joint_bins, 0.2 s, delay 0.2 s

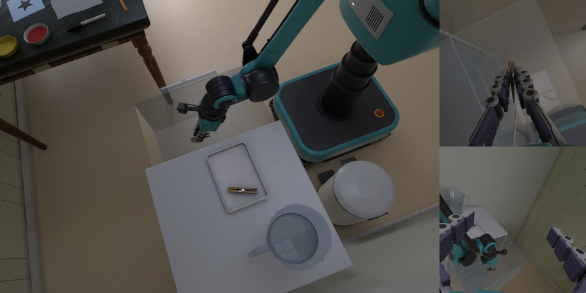R joints 2 9 154 84 47 85, 517 -13 1220, 71 70 -7, 70 -70 15, 116. L joints -2 78 151 4 68 169, 732 132 735, 37 -8 -92, -21 -98 0, 11. Torso joints 238. Camera 722 526 1568, -5 -37 -93, -94 34 -9

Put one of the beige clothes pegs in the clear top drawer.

128 128 128 128 128 128 255 128 128 128 128 128 128 0 128
